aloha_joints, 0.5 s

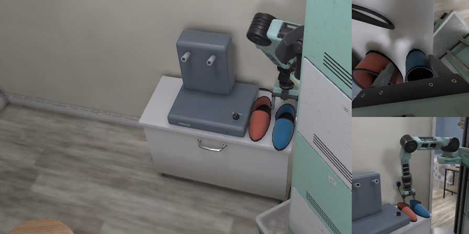R joints -37 83 -27 113 103 42 -31, 538 -20 46, -18 18 -97, -70 -71 0, 92. Torso joints 652. Camera -656 843 1686, 64 -18 -74, -42 -90 -14
[-0.640, 1.453, -0.467, 1.967, 1.793, 0.731, -0.543, 0.84, 0.652]

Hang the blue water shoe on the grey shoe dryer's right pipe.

[-0.658, 1.455, -0.438, 2.041, 1.904, 0.732, -0.644, 0.84, 0.652]
